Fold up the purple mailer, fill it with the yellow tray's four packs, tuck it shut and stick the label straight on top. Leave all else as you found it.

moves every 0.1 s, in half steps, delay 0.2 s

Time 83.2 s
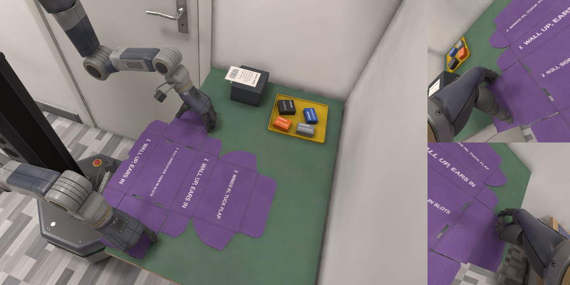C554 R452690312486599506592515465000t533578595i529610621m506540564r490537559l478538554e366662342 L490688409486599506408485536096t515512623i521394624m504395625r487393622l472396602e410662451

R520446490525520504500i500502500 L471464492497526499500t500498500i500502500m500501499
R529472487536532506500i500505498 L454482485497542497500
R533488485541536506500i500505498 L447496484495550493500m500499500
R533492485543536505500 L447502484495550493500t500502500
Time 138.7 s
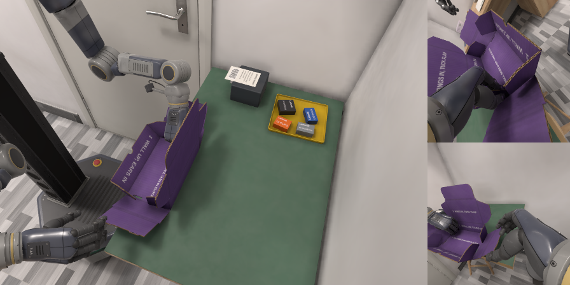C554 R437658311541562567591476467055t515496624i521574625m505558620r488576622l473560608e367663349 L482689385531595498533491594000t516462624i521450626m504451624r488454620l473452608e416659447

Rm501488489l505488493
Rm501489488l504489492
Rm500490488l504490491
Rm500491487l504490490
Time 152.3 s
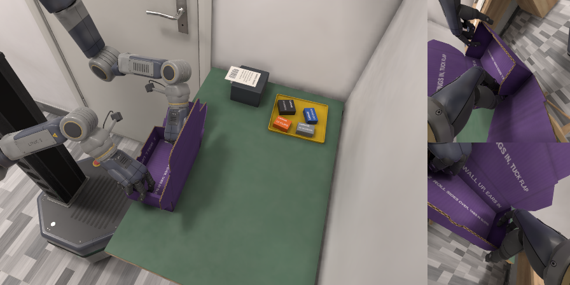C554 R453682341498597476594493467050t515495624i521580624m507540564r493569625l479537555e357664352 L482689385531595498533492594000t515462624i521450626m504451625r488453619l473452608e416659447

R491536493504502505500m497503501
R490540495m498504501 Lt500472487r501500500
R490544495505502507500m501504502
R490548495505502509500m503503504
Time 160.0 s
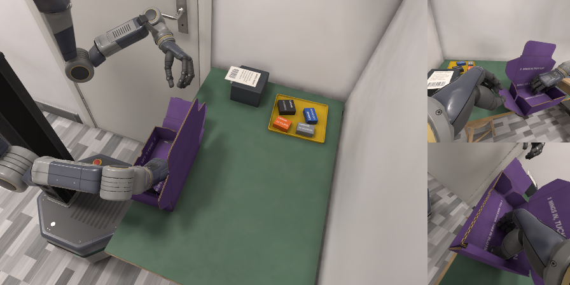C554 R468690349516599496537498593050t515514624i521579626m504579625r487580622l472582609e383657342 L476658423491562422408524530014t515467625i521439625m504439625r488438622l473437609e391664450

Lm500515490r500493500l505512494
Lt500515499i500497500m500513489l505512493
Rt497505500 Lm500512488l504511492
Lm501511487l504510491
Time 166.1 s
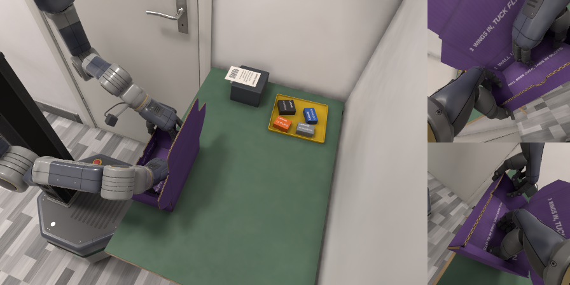C554 R469689349516599495536499593053t520512624i521581626m504579625r487580622l472582609e384657342 L470682387509599508406506532039t516500624i522431626m505460564r486424621l480462554e399664451

Rt497516498i501492499m500497499 L506522504528496494500t497508498i498490499r506501501
Rt498514498 L507522506526498495500t499502499i496485501r506503500
Rt500508500i501493500m500501500 L508524510524500495500t501496501i494486502r506506499
Rt500503500i501494500 L507524514524502495500t503494501i495491502r506508498
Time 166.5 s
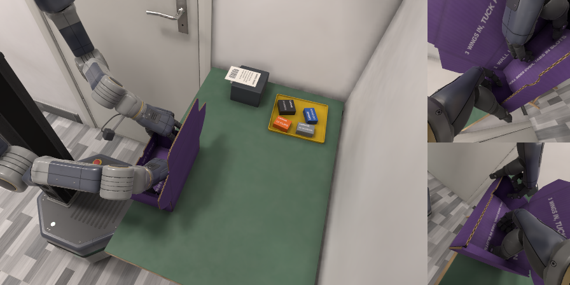C554 R468690349516599495537499593047t516517624i520581625m504576625r487580622l472582609e383657342 L470683387515596524405507531052t513511623i523430623m505460564r485422622l480462554e404663448

Rt500499501i501495500 L509524518526504496500t505490500i495494502r506509497
Rt500497501i501496500m500502501 L510526522528504496500t503492500i495498502
Rt500496501 L510526526530504495500t499500500i495504502r506508497
L509526529530504495500t497504500i495508501r506505497
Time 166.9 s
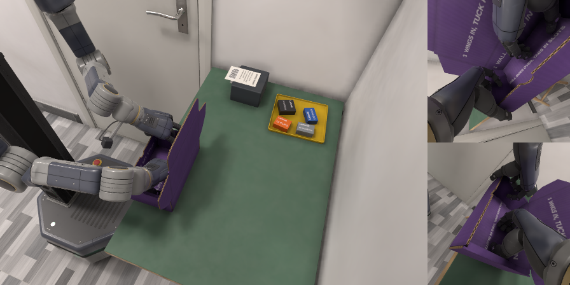C554 R468690349517599496536498593042t515522623i520581625m504577625r487580622l472582609e383657342 L470683387520592534406508534045t516505624i524430621m505460564r483425622l480462554e405662447

Rt500495501i501497500 L508526527526504496500t495504500r505502498
Rt500495501 L505520519518502497500t498502500i496507501r505497501
Rt500495501 L503518520513498501500t501499501i496505501r505492503
Lt504496501i496503501r505490503
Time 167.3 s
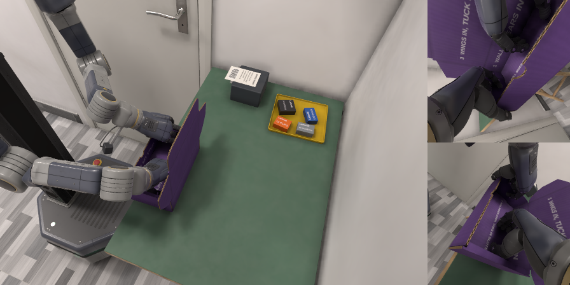C554 R469690349516599496536498593043t515521623i520581625m504578625r487580622l472582609e383657342 L471684389527585545408508539045t514507624i521434622m505460564r485430619l480462554e405663447

Rt500494501 Lt505494502i495499502r506488502
hold
L510516520504496505500
L511514517495492508500
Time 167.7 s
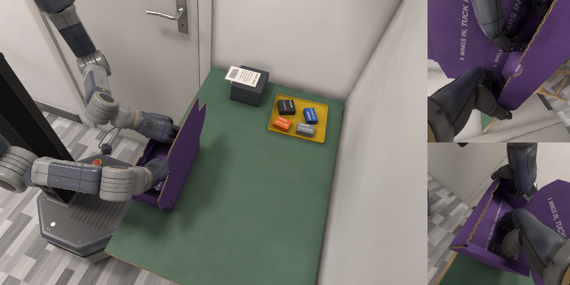C554 R469690349517599496536498593043t515521623i520581625m504578625r487580622l472582609e383657342 L471684389528584546409508540043t516504625i521433624m505460564r484423623l480462554e405663447

L511510513487488511500
L511506511485486512500
L511504511483490513500t496504498i501494500r505498500
L509498512483494511500t493504498i503490500r504501499
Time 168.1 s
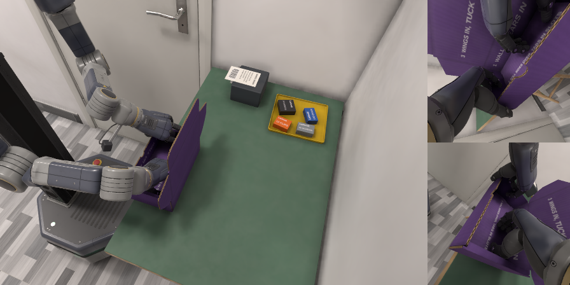C554 R469690349517599496536498593043t515521623i520581625m504578625r487580622l472582609e383657342 L470684389523589539407508536042t518502626i520431625m505460564r485418623l480462554e404663447

L509494514483496511500t493502498i506490499m501500500r503502499
L510492515483498511500t499502500i502497500m502500500r503503499
L510496515486498507500t502500500i499503500m503500500r503502499
L509502512491496504500t503499501i498505501m502499501r502503499
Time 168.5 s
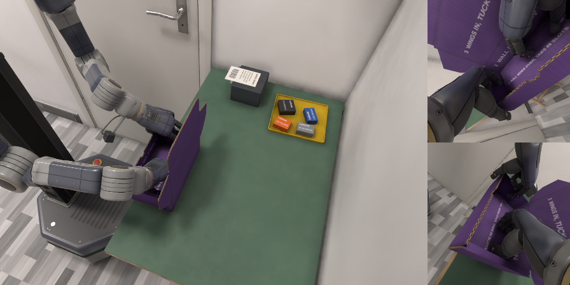C554 R469690349516599496536498593044t515521623i520581625m504578625r487580622l472582609e383657342 L470683389516595527406506533050t512505624i523422625m505460564r488419623l480462554e403663448

hold
Li499502500m499499501
R502502499500500500500 L502502499500500500500t501500500i499502499m497499501
Li498503499m496499502
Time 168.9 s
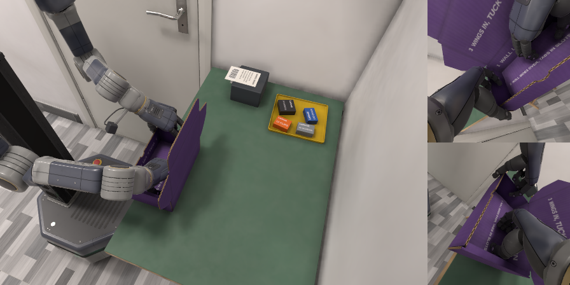C554 R469690350516599496536498593044t515520623i520580625m504578625r487580622l472582609e383657342 L471682390513597520405506532048t514505624i522425626m507460564r491422621l480462554e401663449

Rm500501500 Li498503499m496500502
L499502503i498502500
Li499501500m501501500
Li500500501m504501498
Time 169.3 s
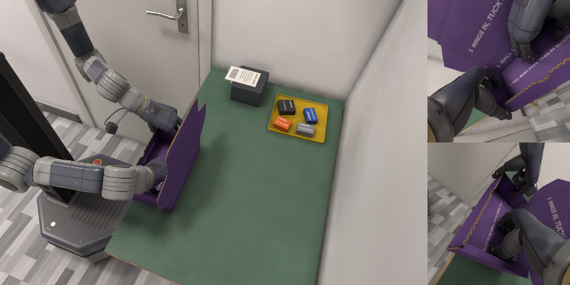C554 R469690350516599496536498593046t516518624i521579625m504579625r487580622l472582609e383657342 L471682389514597520406506533047t515505624i520427625m503459565r491422621l480462554e401663449

R495512498 L499504509501496502500i501499501m504501497
R491524499501498502500 L497508514499494503500i502497501m504501497
R489528500 L497514514497494503500i503497500m503500497
R491528499 L500518511m501499499
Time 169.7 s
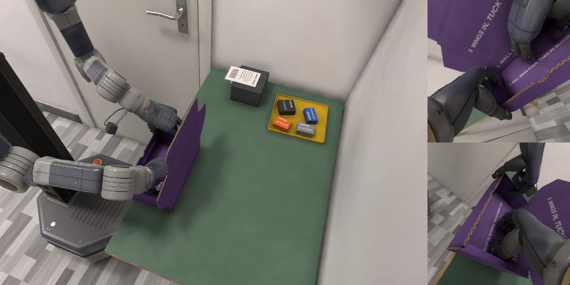C554 R469690349517599496536498593046t516518624i521579625m504579625r487580622l472582609e383657343 L471682389513597520406506532047t515505624i520427626m506460564r491422621l480462554e401663449

L501522508500498504500i499501498m498499500
L500528506500498504500i497503498m496498503
L500532506498498505500i495504498m496498506
L501538508i494505499m496498507
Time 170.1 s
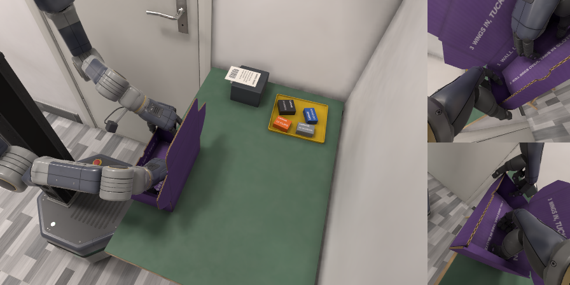C554 R469690350517598496536498593045t513519623i520580625m504579625r487580622l472582609e383657342 L471682390513598518405507531048t515505624i523425625m508460561r491422621l480462554e400663450

Li494507500m497498508
L501540508i494508501m498498508
Li495508501m501497507
Li497508500m503497505
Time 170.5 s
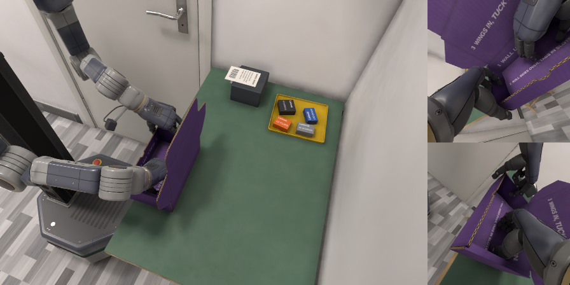C554 R468690350518598496536497593045t513519623i519580625m504579625r487580622l472582609e383657343 L470682390514598514405509531047t515505624i522425625m503460564r491422621l480462554e398664451

L503538514i499506499m503497502
L503530514i502503498m503498500
L502522512503496514500i505494499m503498497r501501499
L502512510i504493499m503500495r501502499
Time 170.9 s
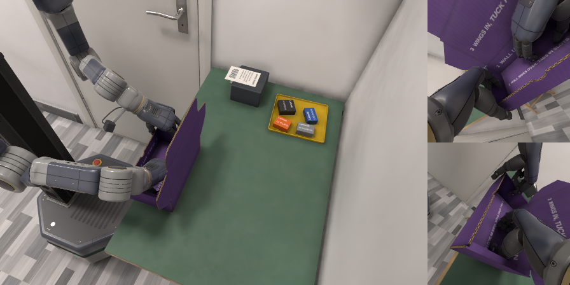C554 R468690349518598496536497593045t513520623i519581625m504579625r487580622l472582609e383658342 L470682389516598515406510532045t515505624i518431626m505459567r491422621l480462554e398664451

L498502507500496511500i501496500m501502493r501503499
L500488504490496514500m498504495r501502499
L501470504479498518500i499500501m496505497
L501448504478500515500m496503502
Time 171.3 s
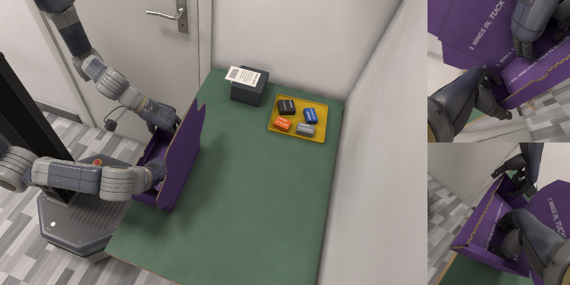C554 R469690350517598496536498593045t513519623i520579625m504579625r487580622l472582609e383658343 L470682390511598516405505531048t515505624i522426625m508458562r492424620l480462554e400664450

L500432506483500506500m499499503
L496428523489500498500i500501500m501497504
L491432544493500492500
L489456540496500491500
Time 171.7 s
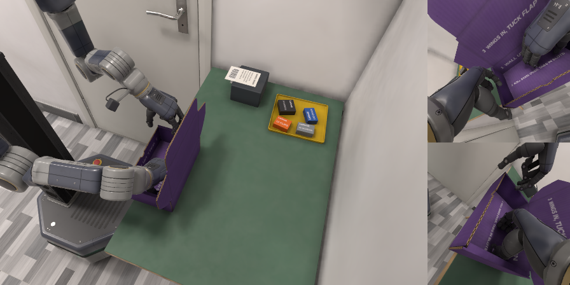C554 R469690350517598496536498593046t514518623i520579625m504579625r487580622l472582609e383658343 L469672391501600502405501530046t515505624i521426626m504462561r493425620l480462554e403663449

L496484517
hold
hold
R504522499 L523500515501494502500t500495500i500492500m500501506r498495501l500503504
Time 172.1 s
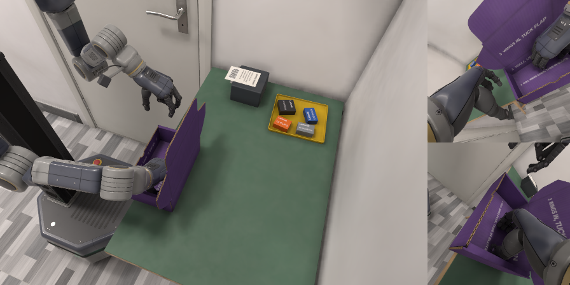C554 R469690350517598496536498593046t513518623i520579625m504579625r487580622l472582609e383658342 L468662397507600498405507530047t515505624i521427626m505460564r493425620l480462554e400663450

R514516497500502504500i501500501 L544498531501490502500t500488500i500487500m499487545r496488502l501503530
R528512494t501496501i500501501m500501500r500501500l500501500 L552500536499488503500m499459559r496489502l497480551
R538512488t498495501i500503501m500502500r500502500l500502500 L553500538501488502500r497494501l492447546
R545512483i500503500l500501500 L551500539501488502500m499470515l492453523
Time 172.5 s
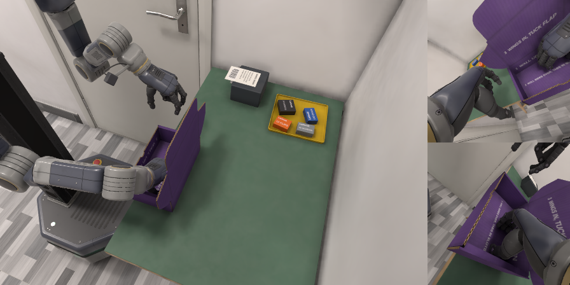C554 R470690350515599496536498593046t517517623i521578625m504579625r487580622l472582609e384657342 L472662401506600499404506526044t515499625i521419626m506462580r491419621l481467564e403663450

R545512483t498496501 L549498539501488502500m500486503l496470502
R545512483t498495501i500502500l499501500 L548498537501488502500l499490498
R541510485i500502500 L548498536500488500500l500495499
R520500490t497495500l499502500 L544500533500488500500
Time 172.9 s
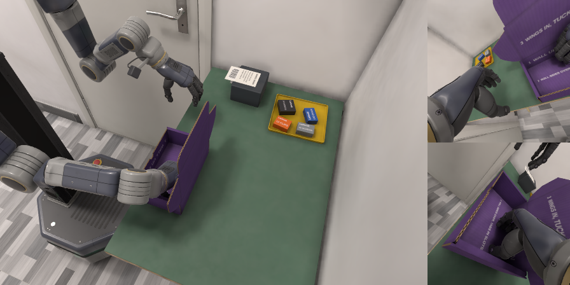C554 R479690347515599496537499593050t517515624i521580625m504581625r487582622l473583609e393652340 L483661409504600499402504518062t515493624i521414626m504418625r488414622l473416611e408662449

R497482499t496496500 L539500530501490502500l499497499
R484442504l499501501 L535498530501492502500l499499500
R481406505501500497500t500501500l499500500 L533496530500492500500
R473394502503504497500t501502500i500499500l500499500 L532496529500490500500l500499499
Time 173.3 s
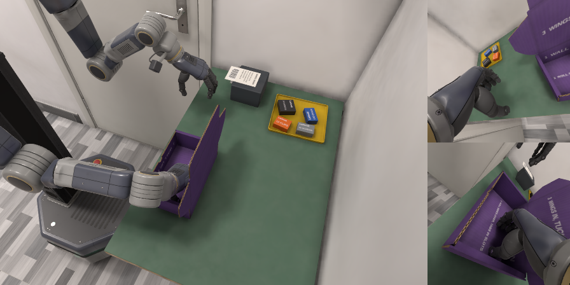C554 R484689345514599495537499593056t514511625i521582625m504581625r487582622l473584609e397649338 L494662417503600500400503509065t515493624i521414626m504414625r488414622l473412609e414661449

R464400494506510498500 L534498528500490500500l500499500
R434422478511522496500t501501500 L537498529500490500500
R405446463517534494500 L536498527500490500500
R387462455520540490500 L534496528500492500500
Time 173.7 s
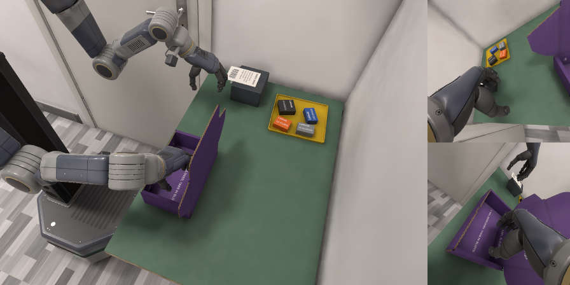C554 R478667345516599497540496592055t514512625i521581625m504581625r487582622l472584609e396649338 L502661423502600500400502502065t515493624i521414626m504414625r488414622l473411609e419659449

R382468453522542490500 L532498529500492500500
R382472453522544492500 L534498528500490500500
R384472454521544492500 L537498529501490502500
R382474454521544492500 L537498529501492502500
